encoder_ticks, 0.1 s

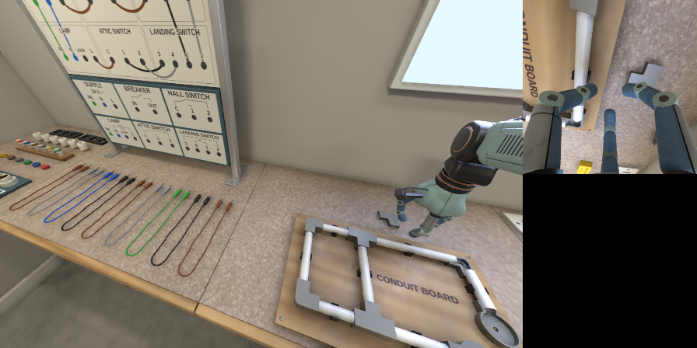R joints 20 3 97 3 67 4, 421 -143 68, -2 -2 -100, 91 -41 0, 39, tips 0 -28 146, 24 14 147, -24 14 146. Torso joints 79. Base. Camera 88 224 483, 75 12 -65, 16 -99 0
2272,2088,3154,2082,2814,2094,39,0,-28,146,24,14,147,-24,14,146,79,0,0,2048

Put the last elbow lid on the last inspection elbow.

2253,2159,3049,2090,2843,2328,40,0,-27,147,24,14,147,-24,15,147,79,0,0,2048
